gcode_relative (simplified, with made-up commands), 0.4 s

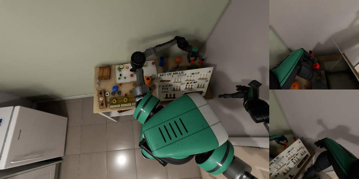R 328 -108 439, 16 52 -84, 87 -47 -13, 96, tips 15 -12 123, 21 106 124, 4 106 125, -13 107 122, -28 104 102. L 574 142 211, -26 -38 -89, -83 56 1, 12, tips 15 -27 125, 15 -63 126, 6 -44 64, -10 -43 57, -22 -41 52. Base. Camera -104 110 1070, 24 28 -93, 59 -80 -9

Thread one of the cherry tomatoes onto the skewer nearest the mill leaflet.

T2 G91 G1 X0.3 Y-0.2 Z-8.1 A0.0 B0.0 C0.0 S0.0
